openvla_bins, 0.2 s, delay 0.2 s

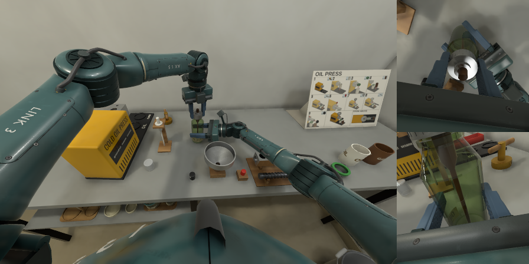R -21 -7 643, -97 1 23, 17 -66 73, 57. L -4 -77 576, 0 74 67, 93 -24 27, 41. Base. Head 3 43. Camera 491, 0 -74 -68

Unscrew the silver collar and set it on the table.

128 128 128 128 128 128 109 127 128 127 129 65 70 72 128 128 128 128 128
